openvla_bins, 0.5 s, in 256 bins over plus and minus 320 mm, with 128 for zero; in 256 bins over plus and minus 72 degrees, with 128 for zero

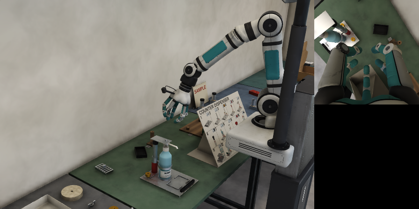R 73 64 1762, -38 89 23, 55 3 83, 48, tips 0 -32 146, 31 -10 146, 19 26 146, -19 26 146, -32 -10 147. Base. Camera 943, 3 -93 -37

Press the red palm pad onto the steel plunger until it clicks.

149 116 179 138 130 144 77 128 127 128 128 128 129 128 128 129 128 128 129 128 128 128 128 128 128
